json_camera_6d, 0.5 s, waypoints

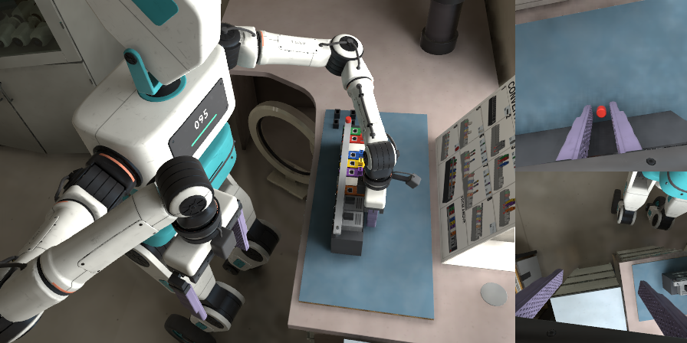R -62 177 798, 11 61 78, 48 -72 50, 128. L 308 122 1281, 12 61 79, -21 79 -58, 30. Base. Camera 1138, -11 -61 -78
{"right": {"position": [-0.062, 0.177, 0.798], "rotation": [-0.870, -0.318, 0.376, 0.479, -0.725, 0.496], "gripper": 0.128}, "left": {"position": [0.308, 0.122, 1.281], "rotation": [0.971, 0.096, -0.218, -0.208, 0.788, -0.580], "gripper": 0.030}, "base": [0.000, 0.000, 0.000]}

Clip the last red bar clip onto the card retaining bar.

{"right": {"position": [-0.062, 0.177, 0.798], "rotation": [-0.870, -0.318, 0.376, 0.479, -0.725, 0.495], "gripper": 0.128}, "left": {"position": [0.306, 0.110, 1.266], "rotation": [0.971, 0.095, -0.219, -0.208, 0.788, -0.580], "gripper": 0.000}, "base": [0.000, 0.000, 0.000]}
